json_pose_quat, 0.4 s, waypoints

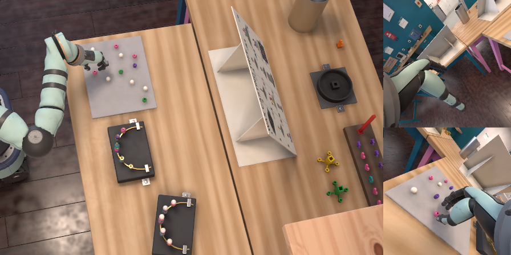R 537 -209 42, 0 0 -100, 99 -13 0, 22, tips 13 22 105, 21 57 105, 5 57 105. L 513 226 314, 0 0 -100, -100 0 0, 81, tips 13 10 103, 18 -89 104, 3 -90 105. Base. Camera 340 -1145 1874, 21 32 -92, 93 -34 9
{"right": {"position": [0.537, -0.209, 0.042], "rotation": [0.002, -0.752, -0.659, 0.000], "gripper": 0.022, "thumb": [0.013, 0.022, 0.105], "index": [0.021, 0.057, 0.105], "middle": [0.005, 0.057, 0.105]}, "left": {"position": [0.513, 0.226, 0.314], "rotation": [0.001, 0.707, -0.707, -0.001], "gripper": 0.081, "thumb": [0.013, 0.010, 0.103], "index": [0.018, -0.089, 0.104], "middle": [0.003, -0.090, 0.105]}, "base": [0.000, 0.000, 0.000]}

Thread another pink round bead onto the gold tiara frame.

{"right": {"position": [0.537, -0.210, 0.012], "gripper": 0.023, "thumb": [0.013, 0.021, 0.105]}}
